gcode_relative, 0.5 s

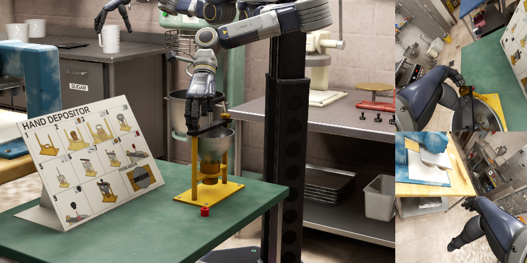R 483 -238 1198, 0 0 -100, 100 0 0, 96, tips 15 -12 123, 21 106 124, 4 106 125, -13 107 122, -28 104 102. L 362 496 1012, 0 0 -100, -44 -90 0, 31, tips 16 -24 124, 24 -69 125, 6 -70 125, -10 -41 57, -22 -40 52. Base. Camera 764 2041 1419, -25 -93 -26, -97 26 0

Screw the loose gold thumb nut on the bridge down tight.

T1 G91 G1 X0.4 Y0.0 Z-0.1
T2 G91 G1 X0.2 Y0.0 Z-1.1 A0.0 B0.2 C50.9 S29.5
T2 M100 (thumb) -1.9 -2.0 0.0
T2 M100 (index) 0.0 1.7 0.0
T2 M100 (middle) 0.0 1.8 0.1
T2 M100 (ring) 0.4 1.6 8.6
T2 M100 (little) 0.3 1.0 7.9
